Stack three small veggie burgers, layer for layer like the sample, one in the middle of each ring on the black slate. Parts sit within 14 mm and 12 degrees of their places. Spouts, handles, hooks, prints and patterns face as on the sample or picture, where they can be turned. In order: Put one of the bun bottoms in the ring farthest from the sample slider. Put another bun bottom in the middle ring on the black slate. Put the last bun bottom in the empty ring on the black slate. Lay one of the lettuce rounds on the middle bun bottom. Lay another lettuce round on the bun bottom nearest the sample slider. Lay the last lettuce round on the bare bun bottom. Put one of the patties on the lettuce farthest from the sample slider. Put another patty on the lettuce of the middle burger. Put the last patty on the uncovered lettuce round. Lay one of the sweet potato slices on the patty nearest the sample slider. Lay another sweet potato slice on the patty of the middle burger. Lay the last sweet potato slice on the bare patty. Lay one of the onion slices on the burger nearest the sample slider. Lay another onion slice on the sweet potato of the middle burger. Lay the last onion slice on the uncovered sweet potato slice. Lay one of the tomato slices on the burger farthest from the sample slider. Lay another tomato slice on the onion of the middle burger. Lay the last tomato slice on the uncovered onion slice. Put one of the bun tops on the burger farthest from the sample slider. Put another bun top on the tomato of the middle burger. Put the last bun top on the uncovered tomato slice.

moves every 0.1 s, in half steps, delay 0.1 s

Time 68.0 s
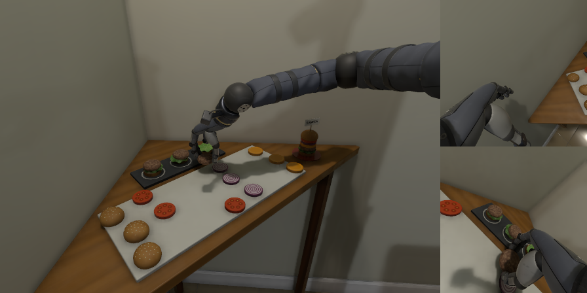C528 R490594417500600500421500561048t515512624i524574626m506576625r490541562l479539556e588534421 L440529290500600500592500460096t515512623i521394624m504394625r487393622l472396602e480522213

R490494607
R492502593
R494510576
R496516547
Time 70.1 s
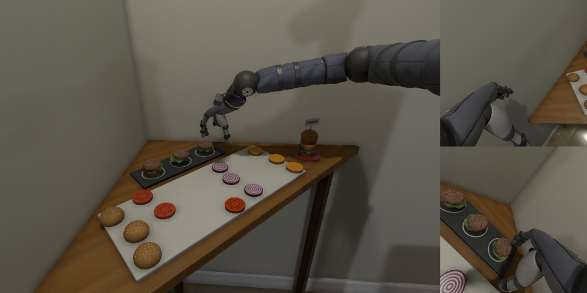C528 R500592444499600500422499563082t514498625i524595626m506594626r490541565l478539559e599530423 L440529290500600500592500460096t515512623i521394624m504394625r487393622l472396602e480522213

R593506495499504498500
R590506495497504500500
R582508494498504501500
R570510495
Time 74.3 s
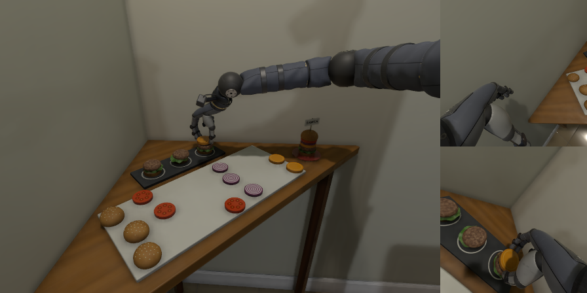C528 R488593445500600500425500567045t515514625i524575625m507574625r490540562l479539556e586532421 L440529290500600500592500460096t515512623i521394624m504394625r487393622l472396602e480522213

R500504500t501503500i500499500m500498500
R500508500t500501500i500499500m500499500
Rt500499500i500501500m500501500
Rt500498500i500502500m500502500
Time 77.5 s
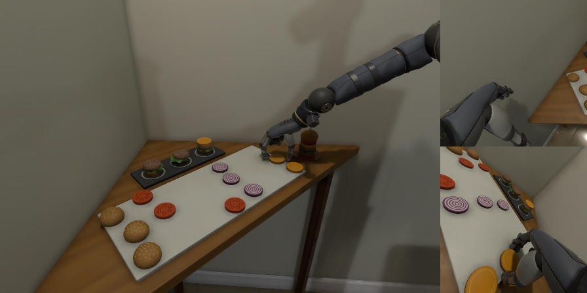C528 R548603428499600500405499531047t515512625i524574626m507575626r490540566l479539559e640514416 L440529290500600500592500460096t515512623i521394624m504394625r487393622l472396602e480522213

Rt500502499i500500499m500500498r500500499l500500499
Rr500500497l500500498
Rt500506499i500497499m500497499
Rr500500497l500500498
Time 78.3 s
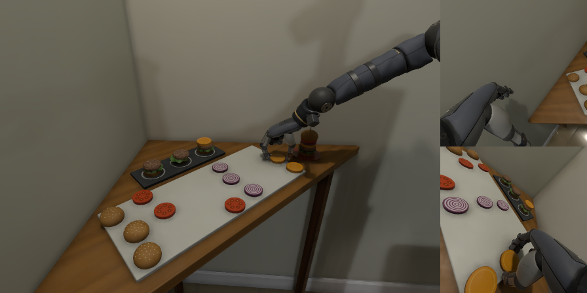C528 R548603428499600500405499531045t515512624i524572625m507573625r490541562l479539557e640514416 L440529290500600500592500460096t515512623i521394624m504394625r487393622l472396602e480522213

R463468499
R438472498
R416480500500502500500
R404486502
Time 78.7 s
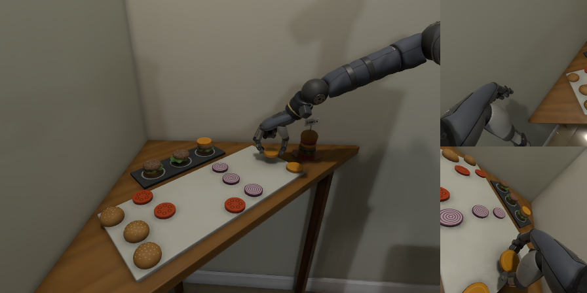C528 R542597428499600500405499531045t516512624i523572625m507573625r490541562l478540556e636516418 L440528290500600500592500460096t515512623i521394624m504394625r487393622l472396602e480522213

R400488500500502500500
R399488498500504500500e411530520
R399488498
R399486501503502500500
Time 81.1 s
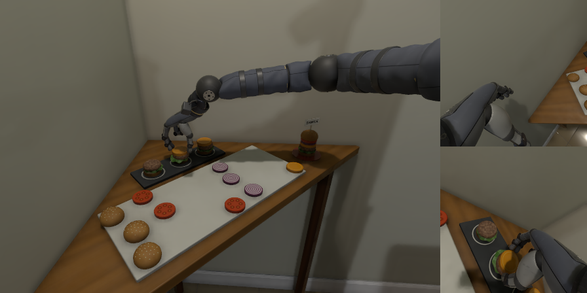C528 R468594428499600500407499536049t514510624i524574626m507575625r490541562l478540556e571534416 L440529290500600500592500460096t515512623i521394624m504394625r487393622l472396602e480522213

R541476493t500486500i500519500m500518500r500499503l500499503
R566482493t501492500r500499503
R585494489r500500502l501499502
R597502487r500500502
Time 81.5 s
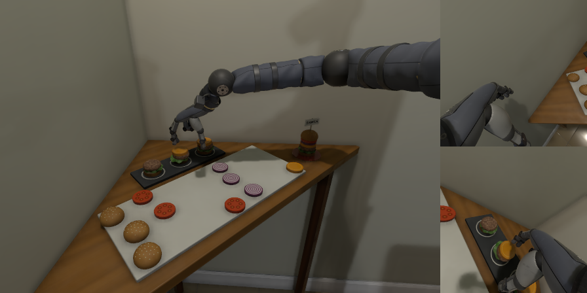C528 R479589427499600500407499537082t515497625i524594626m507594626r490540565l478539558e580532420 L440529290500600500592500460096t515512623i521394624m504394625r487393622l472396602e480522213

R598506486t500501500
R598506486l500500501
R598506486
R598506486
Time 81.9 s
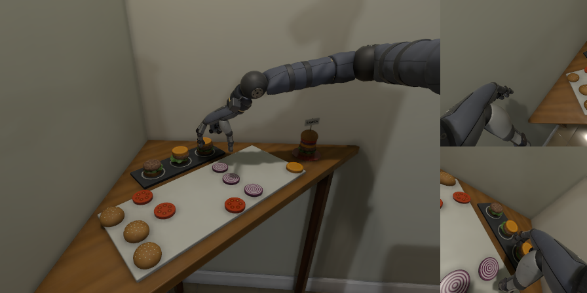C528 R501590424498600500407498537081t515498625i524595626m507595625r490540566l479539559e601529423 L440529290500600500592500460096t515512623i521394624m504394625r487393622l472396602e480522213

R598508486
R597508487
R597506487
R598506486
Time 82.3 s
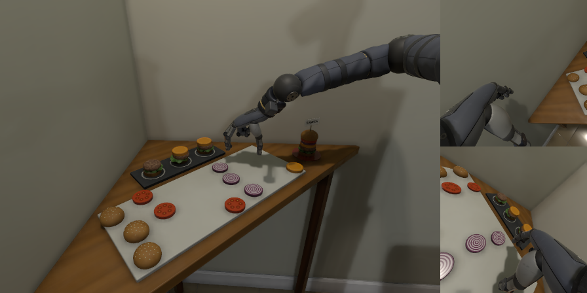C528 R523592421499600500407499537081t515498625i524595626m507595625r490540566l479539560e621524422 L440529290500600500592500460096t515512623i521394624m504394625r487393622l472396602e480522213

R598506486
R597506487
R594508487
R587510487e567464462
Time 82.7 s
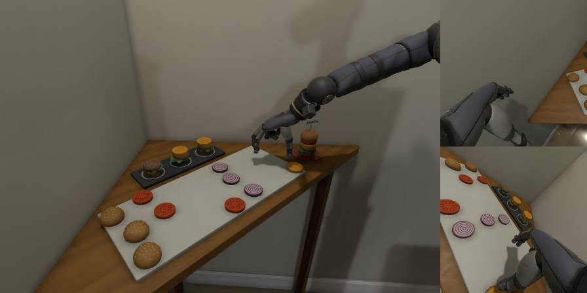C528 R541593418499600500407499537081t515498625i524595626m507595625r490540566l479539560e639515416 L440529290500600500592500460096t515512623i521394624m504394625r487393622l472396602e480522213

R573510488e554474465
R549510491e533478477
R532514495
hold
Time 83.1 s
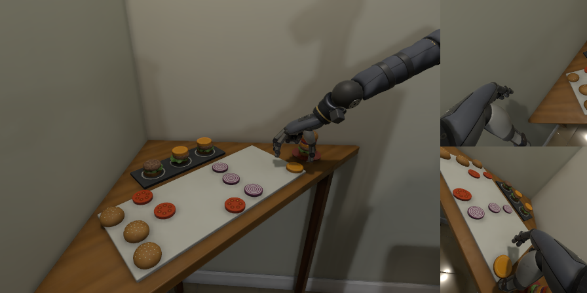C528 R558595415499600500407499537081t515498625i524595626m507595625r490540566l479539560e651508409 L440528290500600500592500460096t515512623i521394624m504394625r487393622l472396602e480522213

R503504500
hold
hold
R501522502502502499500t500503500i500497500m499496500
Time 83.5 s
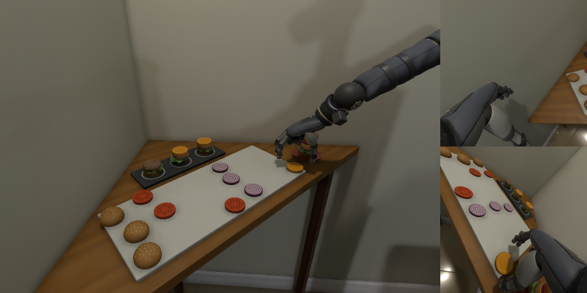C528 R559596415499600500407499536081t515498625i524595626m507595625r490540566l479539560e652507409 L440529290500600500592500460096t515512623i521394624m504394625r487393622l472396602e480522213

R500542503t500511500i500489500m499488500
R498536501t500511500i500489500m500488500
R498520501t500510500i500489500m500488500
R500506500500500500500t500510500i500489500m500488500
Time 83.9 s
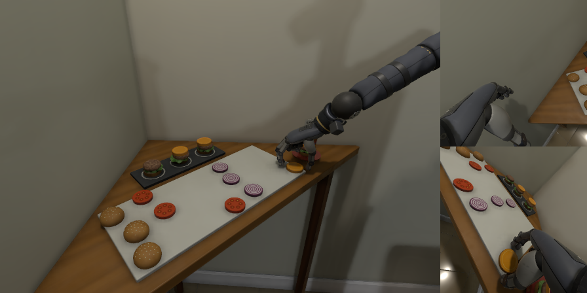C528 R559603416500600501407499537060t515508625i524584626m506583625r490540566l479539560e649510411 L440529290500600500592500460096t515512623i521394624m504394625r487393622l472396602e480522213

R502500499t500510500i500488500m500488500
Rt500509500i500488500m500489500
Rt500500499i500500499m500499499
Rt500502499r500500498l500500498
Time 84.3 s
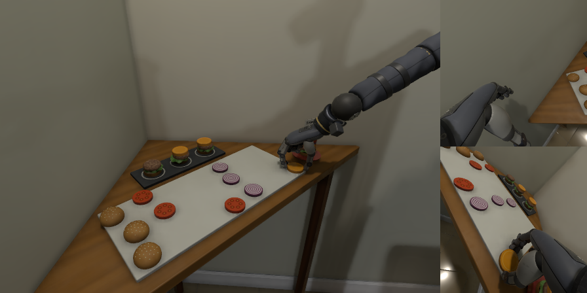C528 R559603416500600500407499537045t515513625i524574626m506573626r490540566l479539560e649510411 L440529290500600500592500460096t515512623i521394624m504394625r487393622l472396602e480522213

Rr500500497
R500500500t500506500i500497500m500497500l501500497
Rt500505500r500500497l501501498
R500498500
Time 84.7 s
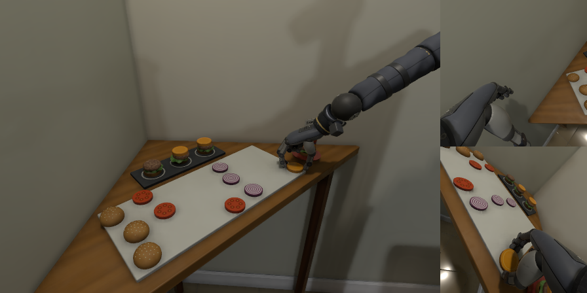C528 R559603416500600500407499537045t515514624i524575625m506574626r490540563l479539557e649510411 L440529290500600500592500460096t515512623i521394624m504394625r487393622l472396602e480522213

R497490500t500504500
R494482499l500500499
R479474499
R458468498
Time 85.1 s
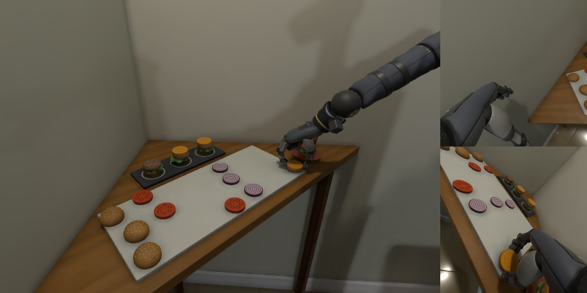C528 R558601416500600500407499537045t515514625i524574625m506573626r490540562l479540556e649510411 L440529290500600500592500460096t515512623i521394624m504394625r487393622l472396602e480522213

R432474498
R409482498
R396488498
R391492497
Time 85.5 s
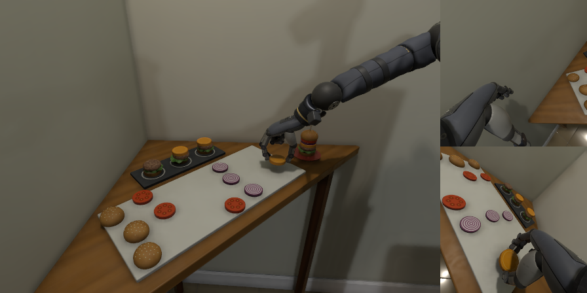C528 R542595415500600500407500537045t515514625i524574625m506573626r490540562l479540556e640515416 L440529290500600500592500460096t515512623i521394624m504394625r487393622l472396602e480522213

R392492496
R392490496
R392492496e398528517
R391492497e398524510
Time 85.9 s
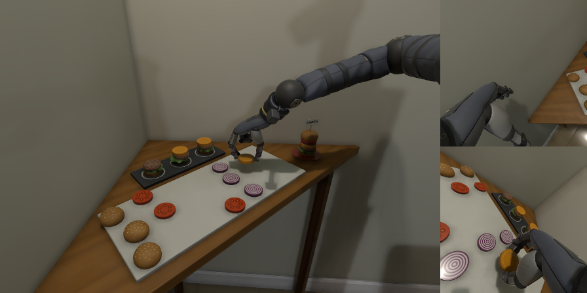C528 R518594415500600500407500537045t515514625i524574625m506573626r490540562l479540556e620525422 L440529290500600500592500460096t515512623i521394624m504394625r487393622l472396602e480522213

R392490499
R393492498
R392490496
R392492496
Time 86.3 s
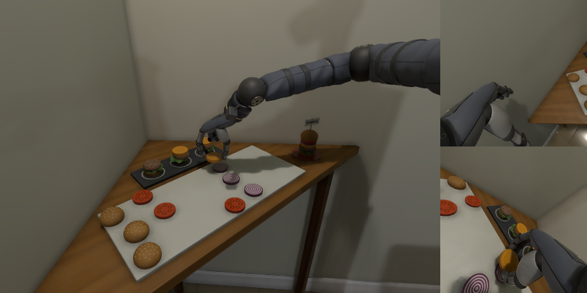C528 R494592414500600500407500537045t515514625i524574625m506573626r490540562l479540556e597530423 L440529290500600500592500460096t515512623i521394624m504394625r487393622l472396602e480522213

R392492496
R392492496
R392490499
R395494499
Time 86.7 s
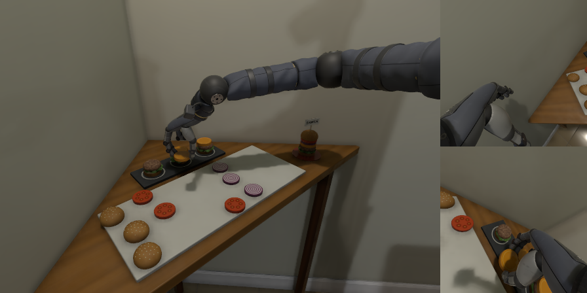C528 R470590413500600500407500537045t515514625i524574625m506573626r490540562l479540556e575532417 L440529290500600500592500460096t515512623i521394624m504394625r487393622l472396602e480522213

R406500498
R425508498
R454516500
R478518502
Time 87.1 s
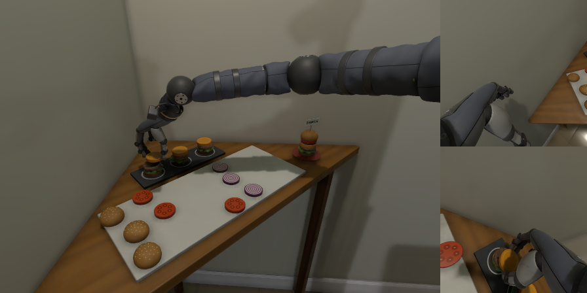C528 R451591413500600500407500537045t515514625i524574625m506573626r490540562l479540556e555533406 L440529290500600500592500460096t515512623i521394624m504394625r487393622l472396602e480522213

R494514502
hold
hold
hold
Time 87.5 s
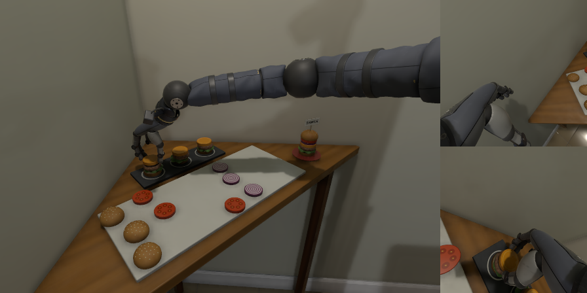C528 R449593413500600500407500537045t515514625i524574625m506573626r490540562l479540556e552534404 L440529290500600500592500460096t515512623i521394624m504394625r487393622l472396602e480522213

R500504500t501503500m500498499
R500508500t500501500i500499500m500499500
Rt500499500i500501500m500501500
Rt500498500i500503500m500503500
R502492499t500497500i500504500m500504500
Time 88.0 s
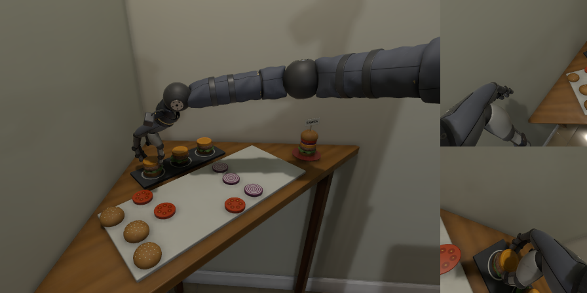C528 R449595413500600500407500537046t515513625i524574625m506574626r490540562l479540556e552535403 L440529290500600500592500460096t515512623i521394624m504394625r487393622l472396602e480522213

R506482498t500496500i500505500m500505500
R525476493t500489500i500513500m500514500r500500502l500500502
R548478487t500487500i500516500m500517500
R572486478500498500500t500492500l500499502
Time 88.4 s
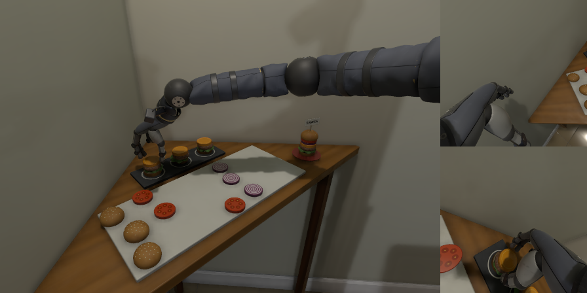C528 R452591412500600501407499537059t515508625i524582626m506581626r490540562l479540556e555533406 L440529290500600500592500460096t515512623i521394624m504394625r487393622l472396602e480522213

R592496471r500500502l500500502
R602504468499496498500
R605508465r500500502l500500502
R605508465499498498500
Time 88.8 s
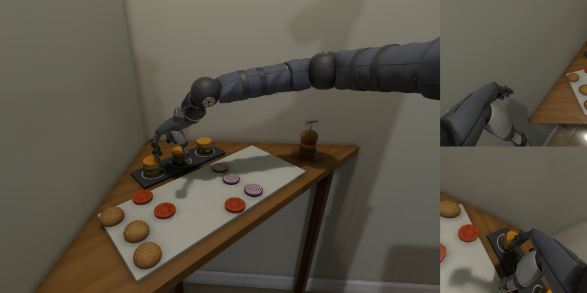C528 R470590406499600501407499536079t515499625i524594625m506594626r491540565l479540559e572532416 L440529290500600500592500460096t515512623i521394624m504394625r487393622l472396602e480522213

R607510464499496498500
R605510465
R606510467499498498500
R605508465499496498500
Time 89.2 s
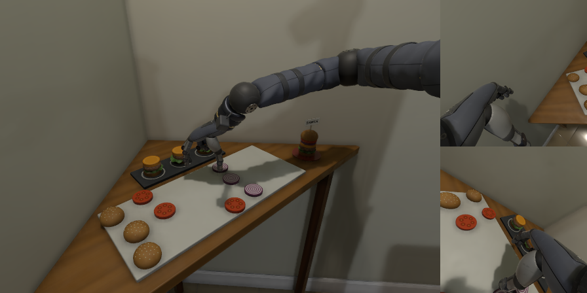C528 R493592399499600501406499534079t515499625i524594625m506594626r491540566l478539560e590532422 L440529290500600500592500460096t515512623i521394624m504394625r487393622l472396602e480522213

R605508465
R595510468499498498500
R579512473499498498500
R555514482
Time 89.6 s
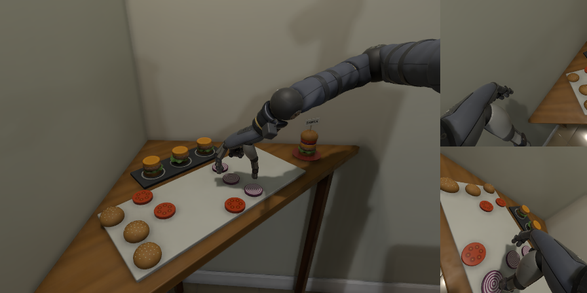C528 R515594391499600500405499532079t515499625i524594625m506594626r491540566l478539560e608530423 L440529290500600500592500460096t515512623i521394624m504394625r487393622l472396602e480522213

R533514490500498500500
R513510494
hold
hold
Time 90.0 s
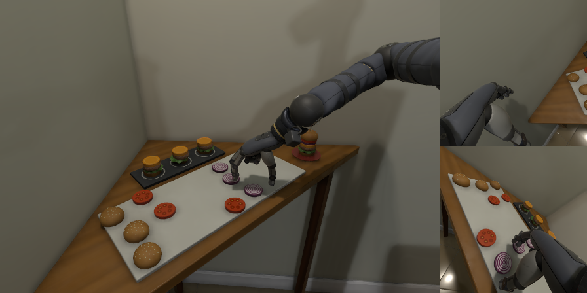C528 R524596388499600500405499531079t515499625i524594625m506594626r491540566l478539560e615529423 L440529290500600500592500460096t515512623i521394624m504394625r487393622l472396602e480522213

hold
R502522499t500503500i499496500m500497500
R502540499500498500500t500510500i499488500m500489500
R502536499t500510500i500488500m500489500
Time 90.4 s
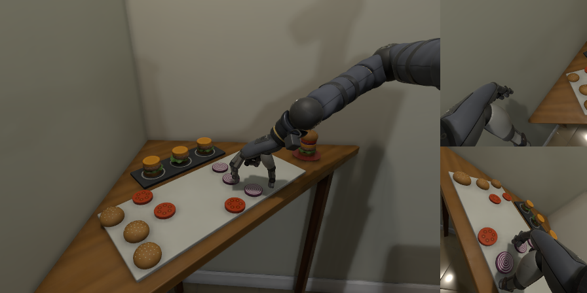C528 R524599388499600500405499531076t515501625i524592625m506593626r491540566l478539560e614529423 L440529290500600500592500460096t515512623i521394624m504394625r487393622l472396602e480522213

R500520500t500510500i500488500m500488500e493500501
R500508500t500509500i500488500m500488500
Rt500509500i500488500m500487500
Rt500509500i500493500m500489500
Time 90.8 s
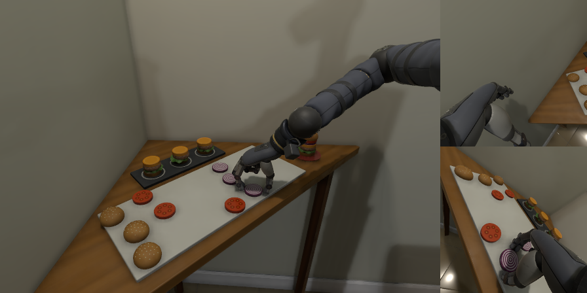C528 R524603388499600500405499530047t515514625i524575626m506576626r491540566l478539560e613530423 L440529290500600500592500460096t515512623i521394624m504394625r487393622l472396602e480522213

Rt500499499i500499499m500499499
Rt500502499i500499499m500500498r500500499l501500499
Rr500500498l501500498
Rt500504500i500497500m500498500l500500497
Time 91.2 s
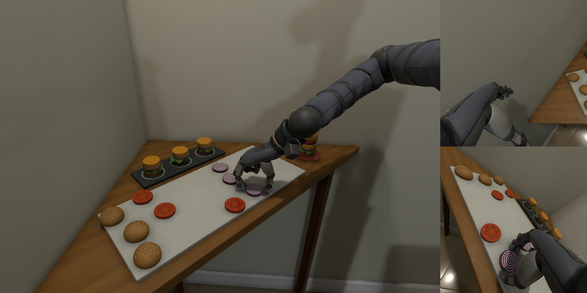C528 R524603388499600500405499530045t515513624i524573625m506573625r491540565l479539559e613530423 L440529290500600500592500460096t515512623i521394624m504394625r487393622l472396602e480522213

Rr499501498
R500498500
R500492500
R498482504
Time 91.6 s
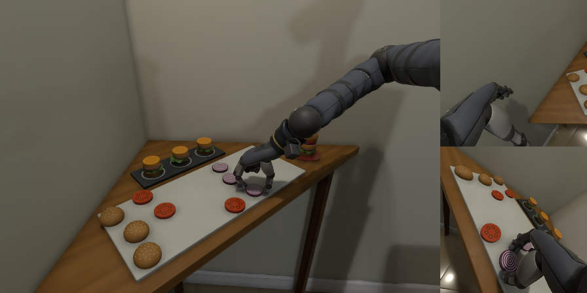C528 R524603388499600500405499530044t515513625i524572625m506573626r490541563l478539557e613530423 L440529290500600500592500460096t515512623i521394624m504394625r487393622l472396602e480522213

R490472516
R480466529499502498500
R466470550499504498500
R457476568500506500500
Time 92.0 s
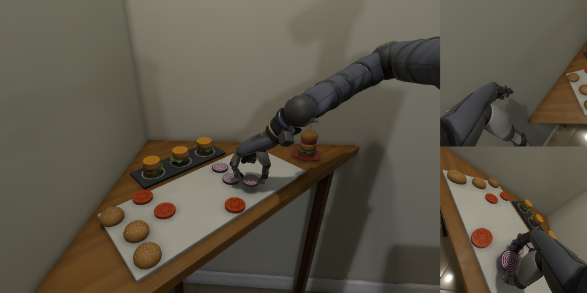C528 R521597393500600500405500531044t515513625i524572625m506572626r490541563l478539557e613528423 L440529290500600500592500460096t515512623i521394624m504394625r487393622l472396602e480522213

R450480578500506500500
R446482583500506500500
R445484582501506502500
R446484583503506500500
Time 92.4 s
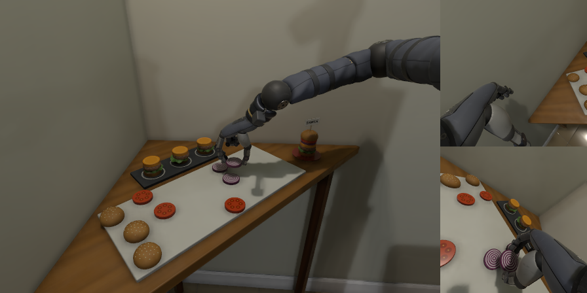C528 R510593410500600500407500535044t515513625i524572625m506572626r490541563l478539557e609527424 L440529290500600500592500460096t515512623i521394624m504394625r487393622l472396602e480522213

R446482583503506500500
R446484583500506500500
R446484583500506500500
R447486581501506502500
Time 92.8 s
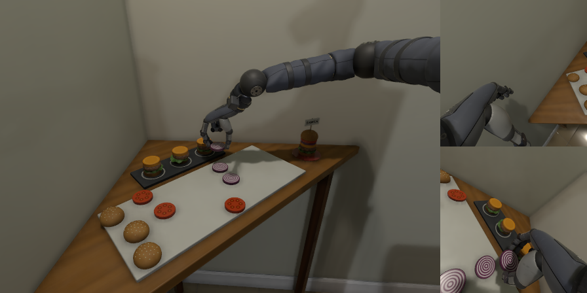C528 R499590426500600500408500539044t515513625i524572625m506572626r490541563l478539557e601528424 L440529290500600500592500460096t515512623i521394624m504394625r487393622l472396602e480522213

R452494571501506502500
R462502558e454502493
R479512537501504502500t501504500i499498500r500500499e471502495
R491516517e488504497
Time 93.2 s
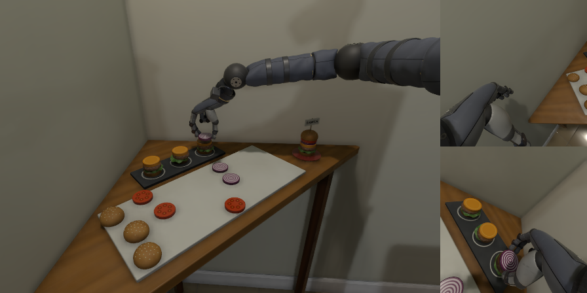C528 R488589443500600500410500543044t515513625i524572625m506572626r490541563l478539557e590528422 L440529290500600500592500460096t515512623i521394624m504394625r487393622l472396602e480522213

R498512507
hold
hold
R500500497502500499500
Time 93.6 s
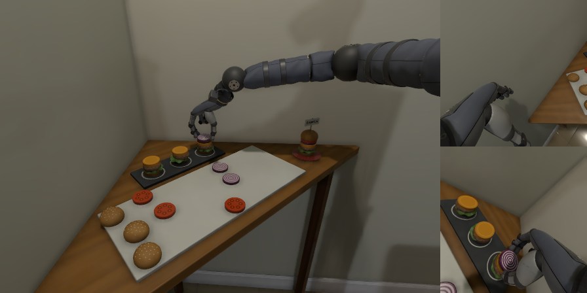C528 R487591445499600500410499543043t516514625i523572626m506572626r490541562l478539557e588529422 L440529290500600500592500460096t515512623i521394624m504394625r487393622l472396602e480522213

hold
hold
R500504500t500502500i500498500
R500508500t500501500i500499500m500499500
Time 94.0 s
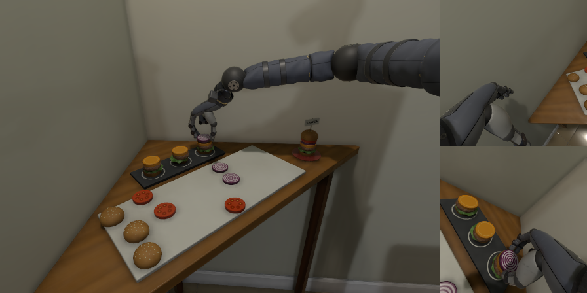C528 R487591444500600501410500543043t516514625i523572626m506572626r490541562l478539557e588529422 L440529290500600500592500460096t515512623i521394624m504394625r487393622l472396602e480522213

Rt500499500i500501500m500501500
Rt500498500i500503500m500503500
R500492500t500497500i500504500m500504500
R502484499t500495500i500505500m500505500
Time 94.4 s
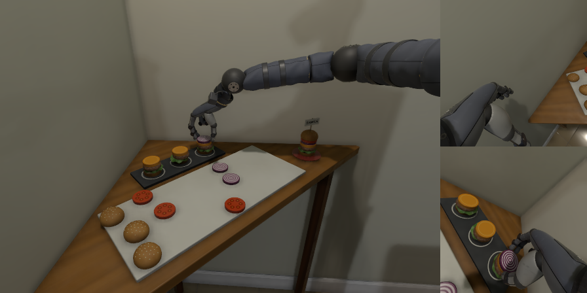C528 R487592444500600501410500543047t515512625i523574626m506574626r490541562l478539557e587529422 L440529290500600500592500460096t515512623i521394624m504394625r487393622l472396602e480522213

R507474487500502500500t500489500i500514500m500514500r500500502l500500501
R515470470500504500500t500486500i500518500m500518500l500500502
R526482449500508500500t500492499r500500502
R537500430500510500500i500506499r500500502
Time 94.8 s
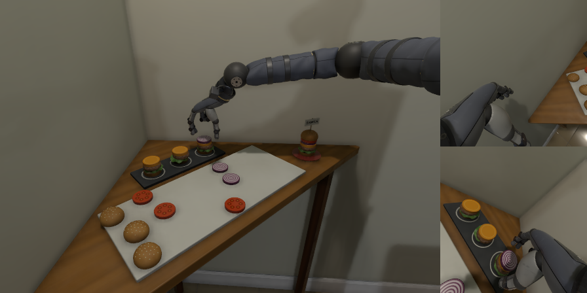C528 R489587440500600501411499546076t515499625i524591626m506591626r490541564l478539558e590527422 L440529290500600500592500460096t515512623i521394624m504394625r487393622l472396602e480522213

R542514421500510500500l501500501
R539520421499510498500
R534528430499510498500
R528532445500508500500
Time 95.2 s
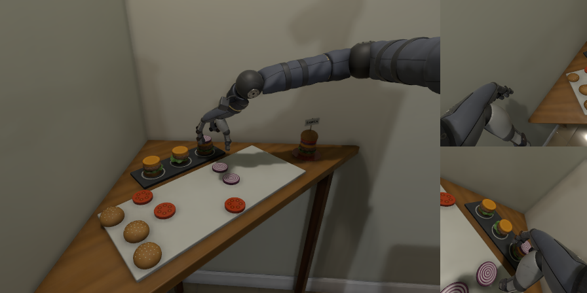C528 R498590423500600501415499552080t515499624i524594625m506594626r490541566l479539559e597528423 L440529290500600500592500460096t515512623i521394624m504394625r487393622l472396602e480522213

R517530466498506501500
R509526485
R502516496499500498500
hold
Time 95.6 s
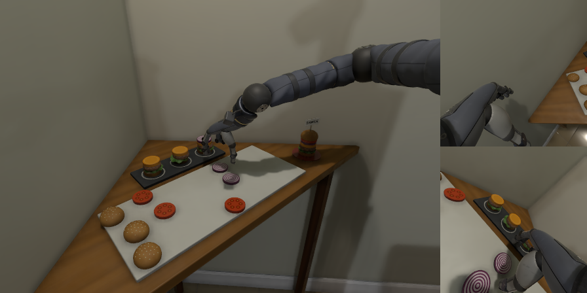C528 R501596417499600500417499556080t515499624i524594625m506594626r490541566l479539559e599530423 L440529290500600500592500460096t515512623i521394624m504394625r487393622l472396602e480522213

R499500498
hold
R500504500t500507500i500495500m500496499
R500522500t500515500i500487500m500489499
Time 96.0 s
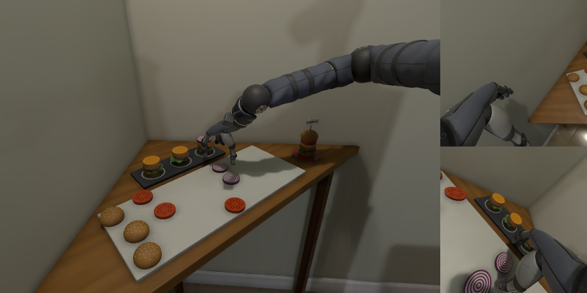C528 R501596417500600500417500556080t515499624i524594625m506594626r490541566l479539559e598530423 L440529290500600500592500460096t515512623i521394624m504394625r487393622l472396602e480522213

R502540499t500514501i500487501m500488500
R502534499500500503500t500513500i500487500m500488500
R500520500t500510500i500488500m500488500
Rt500509500i500488500m500488500
